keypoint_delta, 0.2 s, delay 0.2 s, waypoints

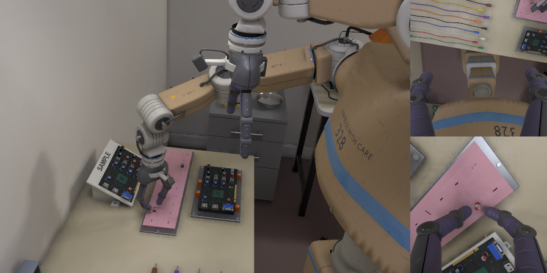R -102 797 880, 1 100 0, -77 0 -63, 18, tips 0 -18 146, 0 17 147. L 80 378 629, 0 100 0, -11 0 99, 126, tips 0 75 146, 0 -74 147. Base. Camera 848, 3 54 84, 100 -6 0

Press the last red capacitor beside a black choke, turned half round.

R500501500501500504494500499t500500500i500500500 L500500501499500500499501500 B500500500
